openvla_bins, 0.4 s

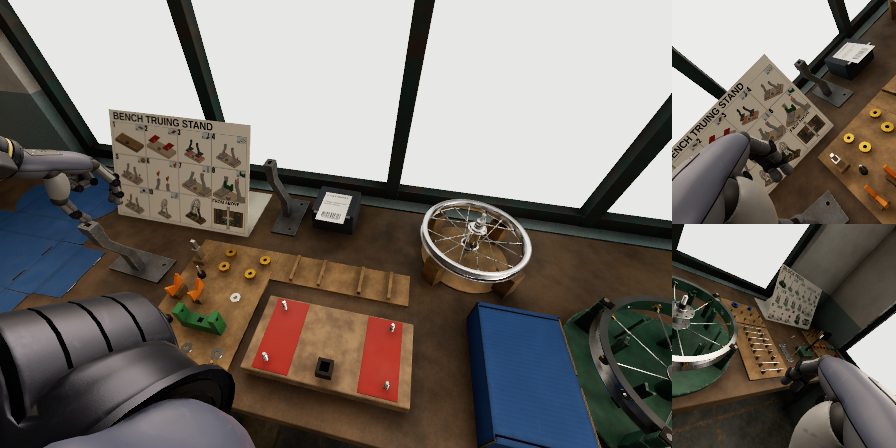R 573 381 159, 17 61 78, 83 -51 21, 85, tips 15 -3 124, 23 97 125, 6 97 125, -10 40 66, -22 39 59. L -437 -32 549, 1 71 71, -43 64 -63, 42, tips 15 -18 124, 24 -75 125, 6 -75 125, -10 -40 66, -22 -39 60. Base. Head 34 45. Camera 626, 0 -70 -71

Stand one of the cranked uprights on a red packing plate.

128 128 128 128 128 128 226 128 128 128 128 128 128 128 128 128 128 128 128 128 128 128 78 136 154 129 113 112 113 128 128 128 128 128 128 128 128 128 128 128 128 128 128 128 128 128 128 128 128
